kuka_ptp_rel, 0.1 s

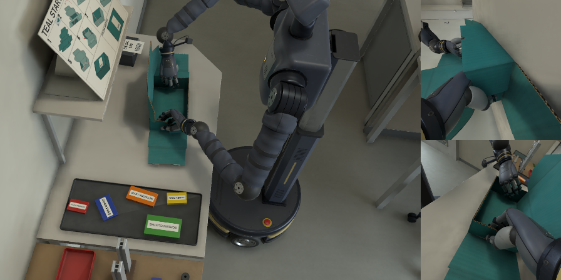R joints 69 39 -105 74 128 -56 -77, 460 -167 40, -25 -2 -97, -7 100 0, 0, tips 12 39 124, 22 52 125, 1 54 126, -12 45 119, -27 49 109. L joints 12 34 -55 105 -4 -27 -28, 483 68 35, 79 9 -60, -11 99 1, 0, tips 16 -39 123, 21 -50 125, 5 -51 124, -13 -50 123, -27 -50 109. Torso joints 774. Base. Camera 329 1092 1531, -3 -55 -83, -99 -10 10

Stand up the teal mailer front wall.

R: PTP_REL {A1 1.31, A2 1.20, A3 0.23, A4 2.25, A5 -0.56, A6 -0.44, A7 1.66}
R: GRIP(4.0)
R: SET_thumb({thumb_x -0.2, thumb_y -1.5, thumb_z 0.1})
R: SET_index({index_x 0.2, index_y 1.7, index_z 0.2})
R: SET_ring({ring_x 0.0, ring_y 1.0, ring_z -0.1})
R: SET_little({little_x 0.0, little_y 1.1, little_z 0.0})
L: GRIP(0.3)
